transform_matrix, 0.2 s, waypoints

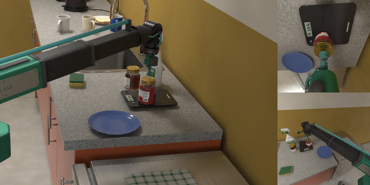R 278 849 141, 1 3 -100, 56 83 3, 40. Camera 1084 -750 831, -43 81 -40, 87 49 7
matrix: -0.826 0.564 0.009 0.278 0.564 0.826 0.025 0.849 0.007 0.026 -1.000 0.141; gripper: 0.040

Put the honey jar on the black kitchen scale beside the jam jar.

matrix: -0.836 0.547 0.036 0.266 0.547 0.827 0.133 0.856 0.042 0.131 -0.990 0.169
